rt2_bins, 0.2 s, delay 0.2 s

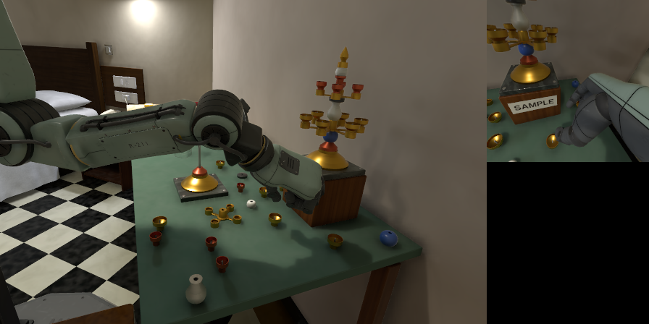R 650 1 89, 16 49 -85, 96 -28 2, 31, tips 20 22 148, 20 91 150, 8 52 89, -14 48 79. Base. Camera 493 -496 366, 9 93 -37, 100 -8 5

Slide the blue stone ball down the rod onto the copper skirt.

0 162 118 124 131 128 110 176 128 128 128 128 128 128 128 128 128 128 128 128 128 128 128
